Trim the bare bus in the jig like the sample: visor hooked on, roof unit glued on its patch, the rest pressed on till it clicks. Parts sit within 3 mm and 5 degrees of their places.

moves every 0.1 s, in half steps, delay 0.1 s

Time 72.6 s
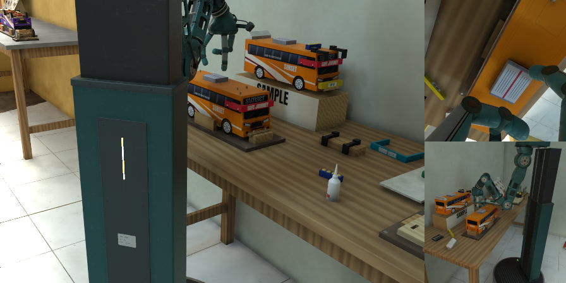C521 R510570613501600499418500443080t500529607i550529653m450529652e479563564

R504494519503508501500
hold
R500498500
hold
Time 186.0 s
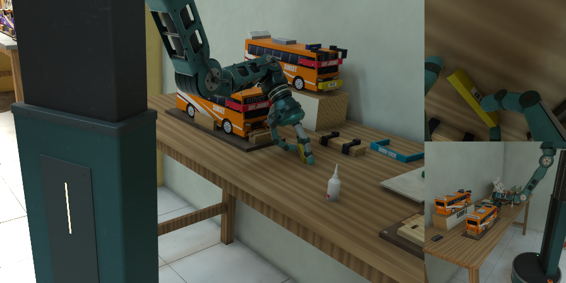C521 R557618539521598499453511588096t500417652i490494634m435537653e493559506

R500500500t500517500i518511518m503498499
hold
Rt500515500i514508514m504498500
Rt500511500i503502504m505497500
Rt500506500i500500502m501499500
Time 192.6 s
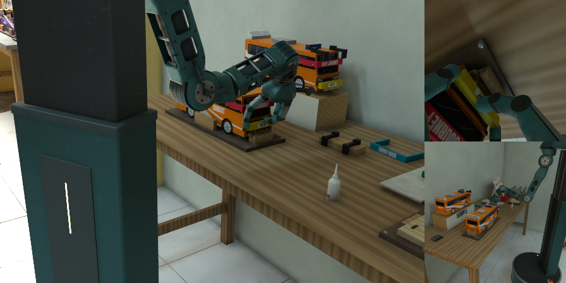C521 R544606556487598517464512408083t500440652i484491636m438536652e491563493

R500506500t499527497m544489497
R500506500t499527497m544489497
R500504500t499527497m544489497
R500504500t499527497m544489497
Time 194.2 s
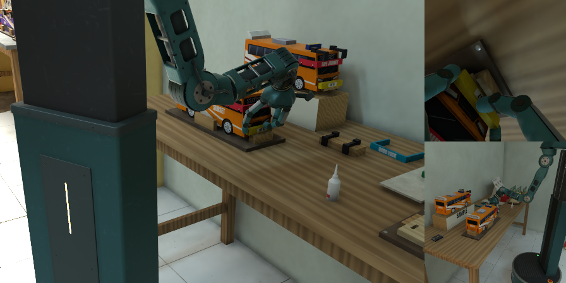C521 R544609556487597518463512408083t500440652i484491636m438536652e491563493

R500516500t499525497m545491497
R502502501500500500500t499525498m545491498
R502500501498500499500t499525498m545491498
Rt499525498m545491498
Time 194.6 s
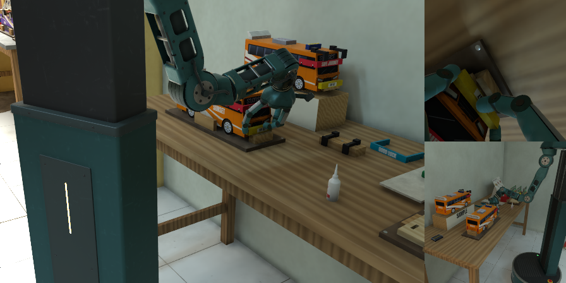C521 R544609556487597519463513408083t500440652i484491636m439535651e491563493

Rt498525498m545491498
Rt498525498m545492498
Rt498525498m546492497
R500504500t499499501i506504502m512499503
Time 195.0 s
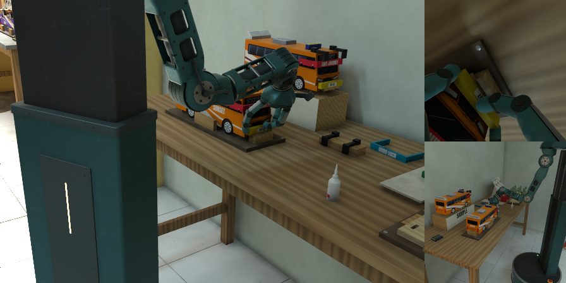C521 R544609556487597518463512408083t500440652i484491636m439535651e491563493

Rt500485498m498501501
Rt500482497i506504502
R502502501t500481495i503502499m498501501
R502500501498500499500t500495500i501501498m497502501
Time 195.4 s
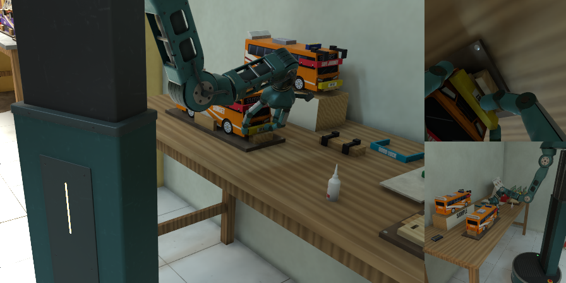C521 R544610556487598518463512408089t500427651i490494638m437536652e490563493

Rt500505502i500500496m497502500
Rt500509503i499499496m495503499
Rt500507502
Rt500504501
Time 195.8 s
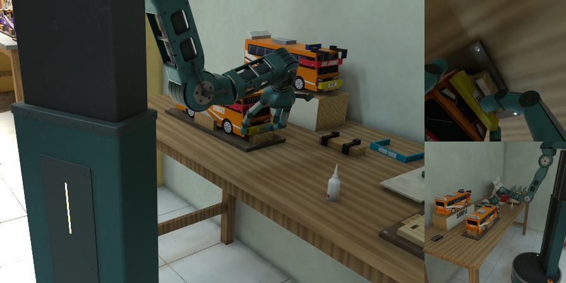C521 R544610556488598517463512408093t500425651i490494634m433539653e490563493

hold
hold
R501490498t500501500
R501480496
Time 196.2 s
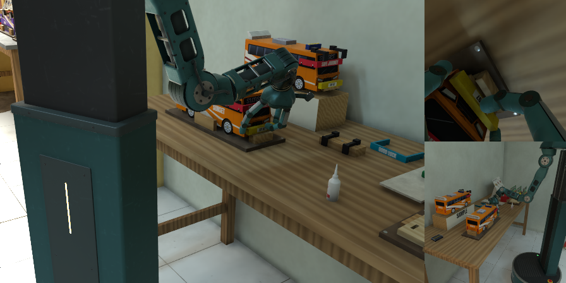C521 R544609556488598517463512408092t500429652i490494633m430540652e490563493

R505470494
R507462490
R511458485
R513458482
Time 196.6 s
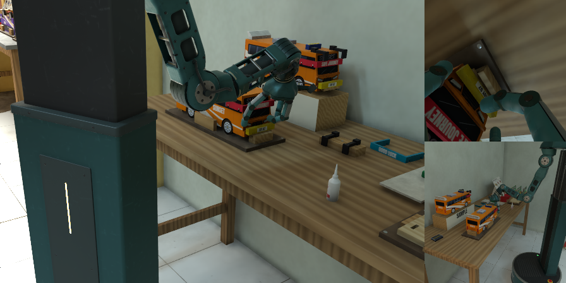C521 R545602554488598518463512408092t500430652i490494633m430540652e491563493

R514460481
R512468484
R507482490
hold
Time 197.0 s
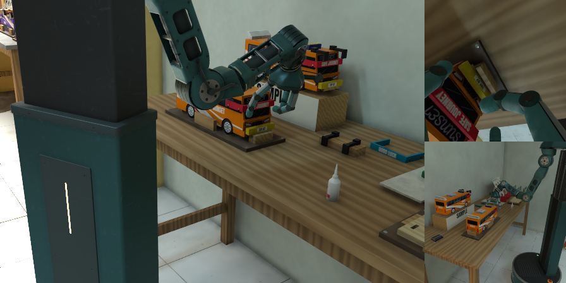C521 R548595550488598518463512408092t500430652i490494633m430540652e494562493

hold
hold
R517488500495490486500t500514500i536521518m506497500
R533476499490482476500t500519501i555532520m511494501
R536472499489480475500t500511500m511493500
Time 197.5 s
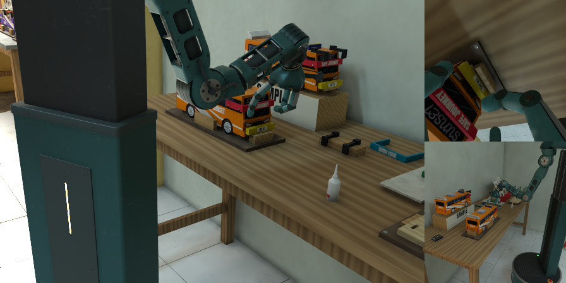C521 R550594550491598516466512407083t500433652i496498638m432539652e495562494

R528478498490482480500t500505500m511494500
R517486500494490488500t500503500m510494500
Rm511494500
Rt500501500i499500500m501499501
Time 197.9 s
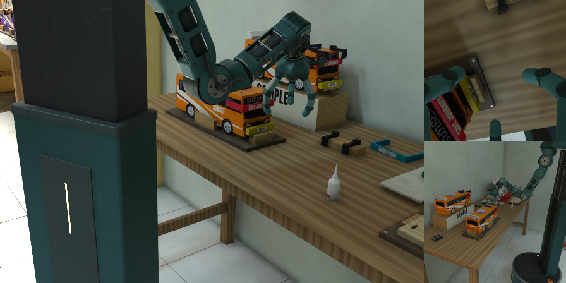C521 R556589550504600509479509403094t500447653i544525653m446531652e498560496

Rt500507499i492495499m506496500
Rt500501500i501500500m503498500 B500500499
Rt500499500 B502500492
Rm503499500 B506500478
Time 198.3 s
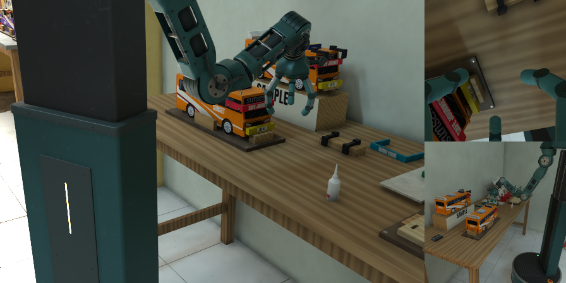C521 R556589550504600509479509403083t500452652i540523652m453527653e498560496

R501502498 B511500463
R503502499 B515499451
R504502500 B518499442
B520499435
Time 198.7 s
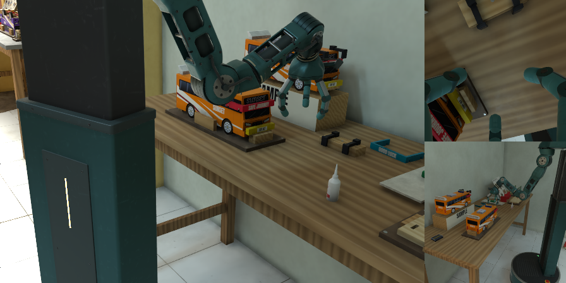C521 R567589542505600508469509405086t500449652i545526653m455526653e504560496

B520499432
B520499431
B519499434
B517499441
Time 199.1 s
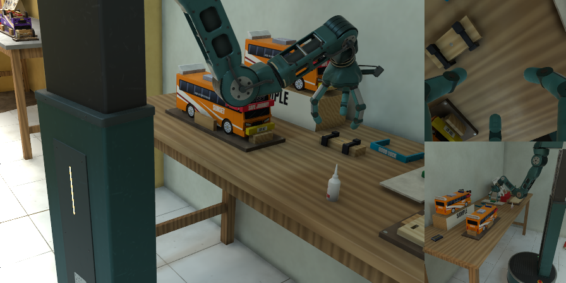C521 R587589526507600507451509414086t500449652i545526653m455526653e515560493

B514499451
B510500464
B506500479
R496498501
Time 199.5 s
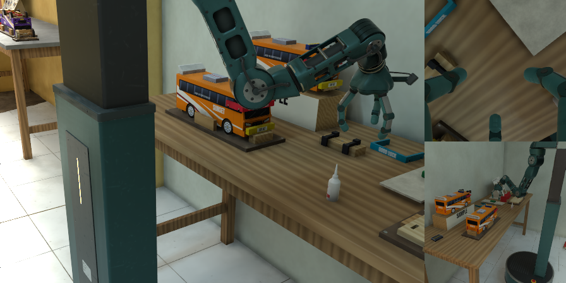C521 R599589512507600506438509422086t500449652i545526653m455526653e523560490

hold
hold
hold
hold
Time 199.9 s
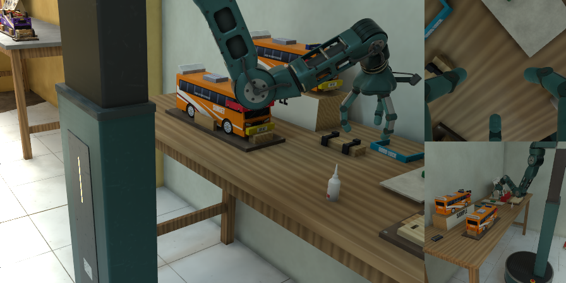C521 R599589510508600506437509423086t500449652i545526653m455526653e523560489

R503502505494486497500 B500500500
R503504509486468496500
R504506515479452493500
R506508517474440488500
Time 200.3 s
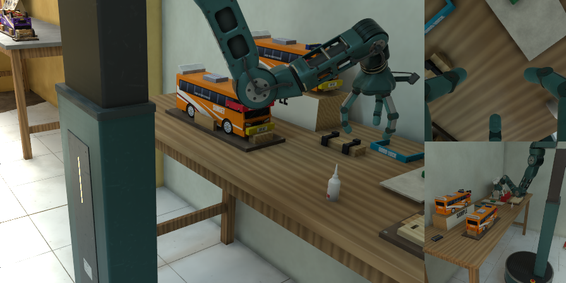C521 R599589511509600502446506416086t500449652i545526653m455526653e524559490

R505512519470434487500
R505512519470432485500
R505512521470430485500
R505512521470430485500
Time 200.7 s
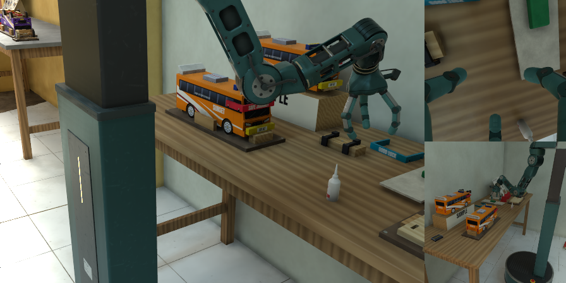C521 R601592515521597488491489401086t500449652i545526653m455526653e527558494

R505512523470430483500
R507512523470430483500
R505514521470430485500
R505512521470428485500
